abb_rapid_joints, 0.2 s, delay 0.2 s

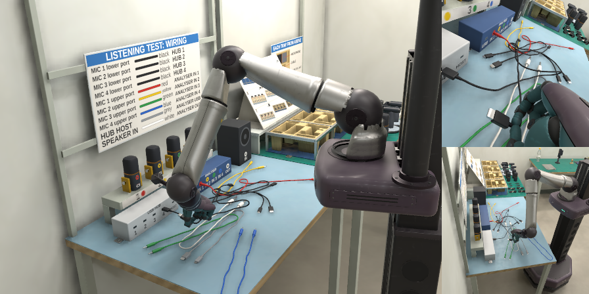R joints 6 72 33 93 98 -76 6, 517 12 46, 24 -12 -96, -29 -96 5, 0, tips 16 38 107, 20 52 109, 7 45 62, -10 43 56, -22 42 51. Torso joints 774. Base. Camera 93 1106 729, 27 -90 -35, -96 -27 -4
MoveAbsJ [5.9,71.6,33.3,92.9,98.3,-75.6,6.2], vmax, fine, tool0;
g_MoveTo 0.0;
Set_thumb [16.3,38.4,106.9];
Set_index [19.5,51.7,108.6];
Set_middle [6.5,45.0,62.3];
Set_ring [-9.8,42.9,56.0];
Set_little [-22.3,42.2,51.0];
Set_torso [773.7];
Set_base [0.0,0.0,0.0];

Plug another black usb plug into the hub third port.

MoveAbsJ [7.1,73.5,35.0,85.4,104.2,-79.5,-3.6], vmax, fine, tool0;
Set_thumb [19.6,54.6,96.5];
Set_index [22.0,37.2,98.1];
Set_ring [-9.9,43.1,55.8];
Set_little [-22.0,42.2,51.0];
Set_base [0.0,-0.1,0.0];
